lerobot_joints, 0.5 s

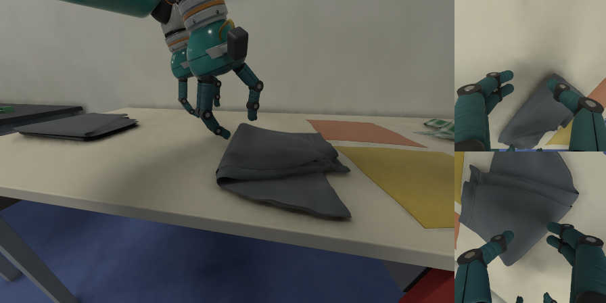R joints 117 32 -83 95 -93 100 152, 476 -19 899, 16 -30 -94, -41 84 -34, 50, tips 0 -34 145, 12 33 147, -12 33 147. L joints 105 45 -71 68 -84 71 -19, 650 62 897, 15 -31 -94, 41 -85 35, 50, tips 0 34 145, 12 -33 147, -12 -33 147. Torso joints 412. Base. Head 0 26. Camera 192 0 973, 90 0 -44, 0 -100 0
{"right_j1.pos": 117.1, "right_j2.pos": 31.9, "right_j3.pos": -82.5, "right_j4.pos": 95.1, "right_j5.pos": -93.4, "right_j6.pos": 99.9, "right_j7.pos": 151.6, "right_grip.pos": 39, "right_thumb_x.pos": 0.0, "right_thumb_y.pos": -33.8, "right_thumb_z.pos": 145.5, "right_index_x.pos": 11.5, "right_index_y.pos": 32.8, "right_index_z.pos": 146.7, "right_middle_x.pos": -11.5, "right_middle_y.pos": 33.1, "right_middle_z.pos": 146.8, "left_j1.pos": 105.0, "left_j2.pos": 45.0, "left_j3.pos": -71.4, "left_j4.pos": 68.5, "left_j5.pos": -84.2, "left_j6.pos": 71.1, "left_j7.pos": -18.9, "left_grip.pos": 40, "left_thumb_x.pos": 0.0, "left_thumb_y.pos": 34.2, "left_thumb_z.pos": 145.5, "left_index_x.pos": 11.5, "left_index_y.pos": -33.2, "left_index_z.pos": 146.9, "left_middle_x.pos": -11.5, "left_middle_y.pos": -33.1, "left_middle_z.pos": 146.7, "t1.pos": 412.0, "forward.pos": 0.0, "left.pos": 0.0, "turn_left.pos": 0.0, "pan.pos": 0.0, "tilt.pos": 25.8}

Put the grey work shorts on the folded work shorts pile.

{"right_j1.pos": 117.0, "right_j2.pos": 31.9, "right_j3.pos": -82.6, "right_j4.pos": 95.1, "right_j5.pos": -93.5, "right_j6.pos": 99.8, "right_j7.pos": 151.4, "right_grip.pos": 39, "right_thumb_x.pos": 0.0, "right_thumb_y.pos": -33.9, "right_thumb_z.pos": 145.4, "right_index_x.pos": 11.5, "right_index_y.pos": 32.7, "right_index_z.pos": 146.6, "right_middle_x.pos": -11.5, "right_middle_y.pos": 33.3, "right_middle_z.pos": 146.7, "left_j1.pos": 105.0, "left_j2.pos": 44.8, "left_j3.pos": -71.4, "left_j4.pos": 68.2, "left_j5.pos": -84.2, "left_j6.pos": 71.1, "left_j7.pos": -19.0, "left_grip.pos": 40, "left_thumb_x.pos": 0.0, "left_thumb_y.pos": 34.3, "left_thumb_z.pos": 145.4, "left_index_x.pos": 11.5, "left_index_y.pos": -33.3, "left_index_z.pos": 146.8, "left_middle_x.pos": -11.5, "left_middle_y.pos": -33.3, "left_middle_z.pos": 146.6, "t1.pos": 412.0, "forward.pos": 2.2, "left.pos": 82.0, "turn_left.pos": -9.3, "pan.pos": 0.0, "tilt.pos": 25.8}
